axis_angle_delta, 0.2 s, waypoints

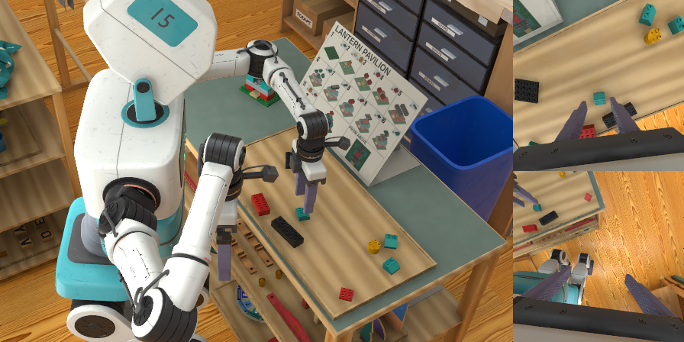R 240 -260 1063, 0 0 -100, 0 -100 0, 128. L 444 94 818, 0 0 -100, 25 -97 0, 55. Base. Camera 251 -1136 2146, 4 71 -70, 100 -2 3

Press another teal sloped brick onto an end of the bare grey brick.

right position: 0.0 0.0 0.0; rotation: 0.95 0.31 -0.05 0.1
left position: 0.1 -0.3 -1.2; rotation: -0.40 -0.37 0.84 0.8
base: 0.0 0.0 0.0
